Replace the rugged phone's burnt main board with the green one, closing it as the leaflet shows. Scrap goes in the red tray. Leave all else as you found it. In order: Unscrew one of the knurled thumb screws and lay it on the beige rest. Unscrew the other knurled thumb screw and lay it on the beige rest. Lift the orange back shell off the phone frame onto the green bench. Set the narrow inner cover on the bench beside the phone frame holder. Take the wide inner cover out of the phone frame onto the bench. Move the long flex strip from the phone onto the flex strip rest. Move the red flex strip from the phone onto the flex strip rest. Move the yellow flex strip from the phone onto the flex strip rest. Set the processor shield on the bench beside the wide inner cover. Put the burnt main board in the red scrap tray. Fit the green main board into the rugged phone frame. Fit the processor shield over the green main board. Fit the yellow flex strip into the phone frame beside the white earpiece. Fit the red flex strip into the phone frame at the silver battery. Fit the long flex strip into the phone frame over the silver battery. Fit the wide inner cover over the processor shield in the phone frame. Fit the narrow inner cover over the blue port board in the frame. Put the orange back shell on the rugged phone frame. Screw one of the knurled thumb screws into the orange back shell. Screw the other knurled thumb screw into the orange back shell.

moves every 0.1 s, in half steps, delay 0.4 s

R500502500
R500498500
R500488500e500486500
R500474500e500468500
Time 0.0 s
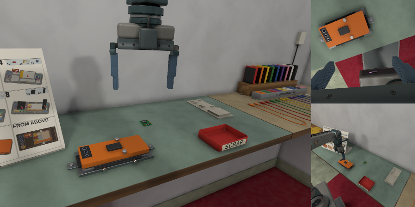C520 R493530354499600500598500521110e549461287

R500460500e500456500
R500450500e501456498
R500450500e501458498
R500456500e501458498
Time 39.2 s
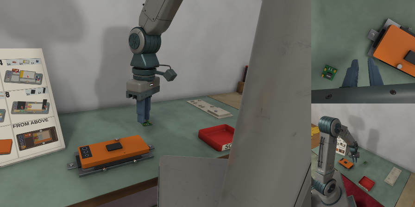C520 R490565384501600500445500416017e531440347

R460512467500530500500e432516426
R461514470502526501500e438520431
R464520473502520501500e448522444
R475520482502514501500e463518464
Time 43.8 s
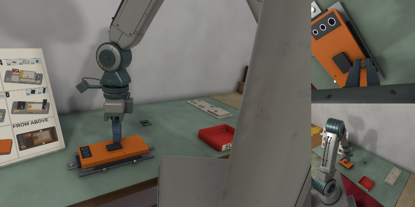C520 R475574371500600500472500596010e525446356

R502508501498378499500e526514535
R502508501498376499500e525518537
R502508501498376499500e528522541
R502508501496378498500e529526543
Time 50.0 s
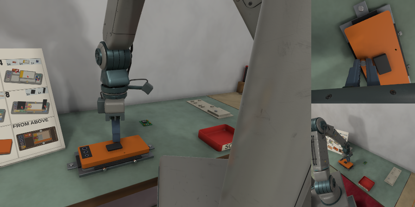C520 R474574371500600500538500407010e508446332

R501506503498376499500
R500506504498376499500
R500506504498378499500
R500506504500378500500
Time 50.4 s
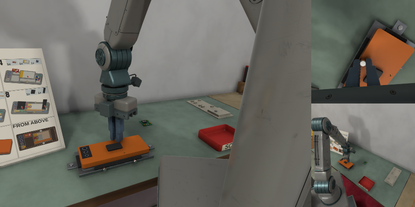C520 R475574371500600500596500472010e513445339

R500506504500376500500
R498508504500376500500
R498508504500378500500
R498508504500378500500
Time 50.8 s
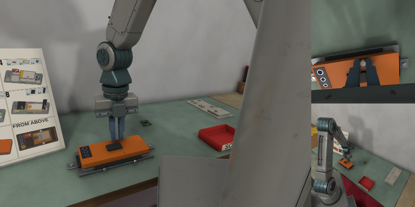C520 R475574371500600499582500557010e518445346

R498508504500376500500
R499508502498376499500
R499508502498378499500
R499508502497378501500
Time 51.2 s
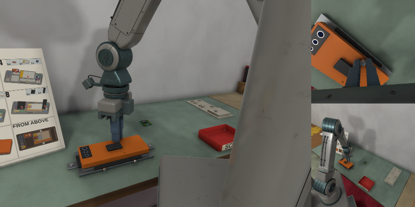C520 R475574371500600500506500600010e523445353

R499508502497376501500
R500508500498376499500
R500508500498376499500
R500508500498378499500
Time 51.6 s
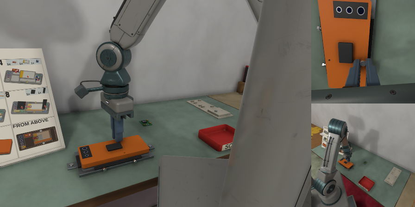C520 R475574372500600500426500567010e528448361

R502510501498378499500
R503510499498376499500
R503510499498380499500
R503510499498398499500
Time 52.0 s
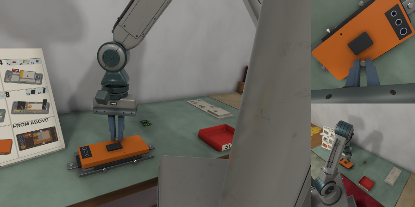C520 R475574372500600500401500483010e534451369

R504510502498424499500
R504510502499458497500
R504510502499484497510
R504510502501498498506
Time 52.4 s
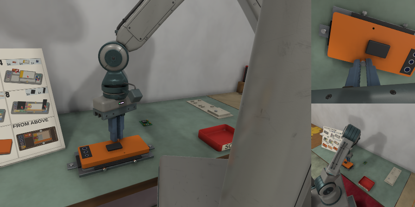C520 R474573371499600500449500414010e539457377

hold
hold
R501502498500508500500
R500498500500550500500
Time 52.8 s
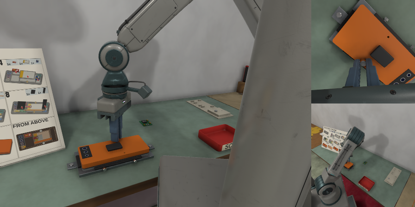C520 R475574372500600500474500403017e540459380

R500494500500596500500
R500494500502618501500
R500498500502622501500
R500500500502622501500
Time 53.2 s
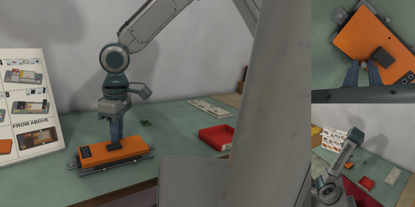C520 R475574372500600500468500405016e539458378

R500502500502622501500
R501502498500624500500
R500502500500624500500
R500502500503622499500
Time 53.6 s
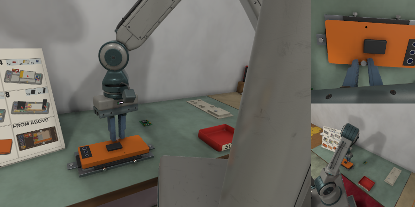C520 R475573372500600500408500461016e535451369

R500502500503622499500
R500500500502622501500
R500502500500622500500
R501502498500624500500
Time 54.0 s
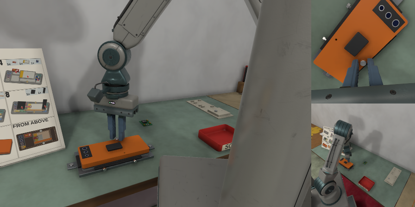C520 R475573372500600500412500548016e529448361

R500502500502624501500e475488458
R500502500502622501500
R500500500502622501500
R502502501500622500500
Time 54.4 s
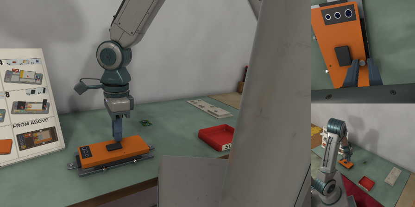C520 R475573372500600500482500598016e524445354

R501502498500622500500
R500502500500622500500
R500502500503622499500
R500502500503622499500
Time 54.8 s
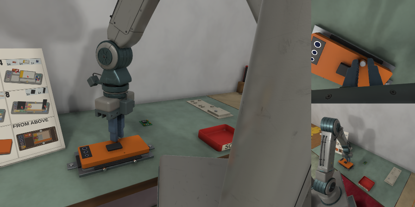C520 R475573372500600500566500575016e519444346

R499502497502622501500
R500502500502622501500
R502502501500624500500
R500502500500624500500
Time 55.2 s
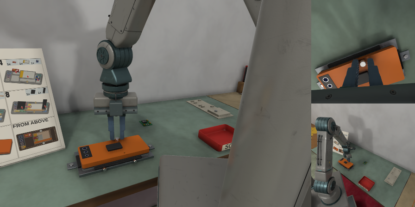C520 R475573372500600500600500495016e514444340

R500500500502622501500
R498500499502622501500
R501502498502622501500
R500502500502620501500
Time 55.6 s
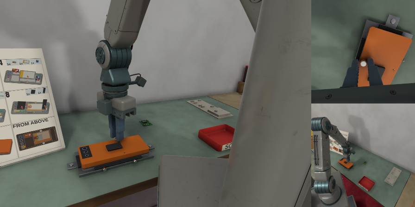C520 R475573372501600500558499419016e509445333

R500502500502614501500
R500506500500600500500
R500510500500580500500e469520460
R500508500500546500500e476518465
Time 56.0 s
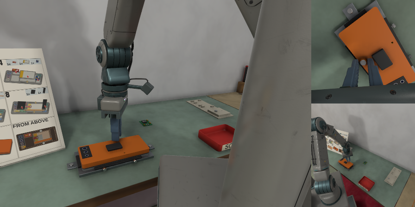C520 R475573372500600500473500404016e505447326

R499504497500516500490e490506483
hold
hold
hold
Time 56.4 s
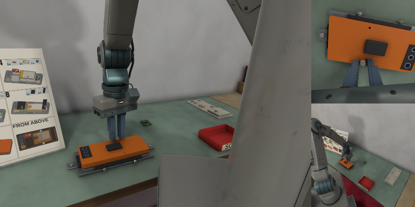C520 R475574372500600500419500441016e499450319

hold
hold
R498504499500448500500
R500504500500400500500
